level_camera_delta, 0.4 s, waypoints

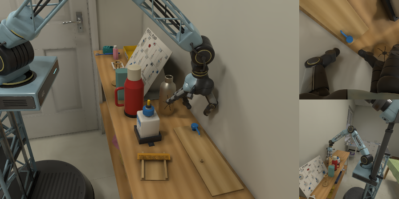R 226 585 871, 12 98 16, -84 1 55, 56, tips 0 -41 176, 30 123 158, 0 38 178, -30 119 162. Base. Camera 714, 2 53 85, 100 -4 0

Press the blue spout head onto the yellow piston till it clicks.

R502562500500497499501t500499500i500502498m500500500r500502498 B500500500
